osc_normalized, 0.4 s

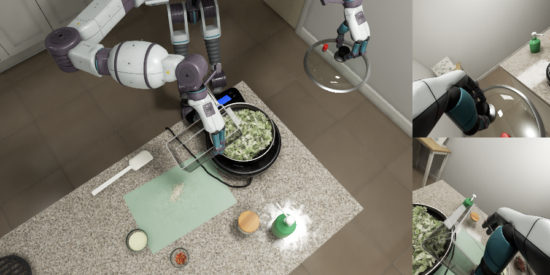R 764 -108 1195, 6 -16 -99, 94 33 1, 119, tips 21 -16 151, 29 130 153, 6 119 156. L 540 467 1224, 1 0 -100, -94 -35 -1, 32, tips 21 -29 153, 34 -82 154, 8 -81 154. Base. Camera 1247 -214 2250, -41 8 -91, 21 98 0

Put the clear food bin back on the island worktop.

[0.211, -0.547, -0.068, -0.262, -0.091, 0.049, -0.76, 0.000, 0.000, 0.000, 0.000, 0.000, 0.000, 0.000, 0.000, 0.000, 0.158, -0.427, 0.002, 0.002, 0.002, -0.237, 0.71, 0.000, 0.000, 0.000, 0.000, 0.000, 0.000, 0.000, 0.000, 0.000, 0.000, 0.000, 0.000]
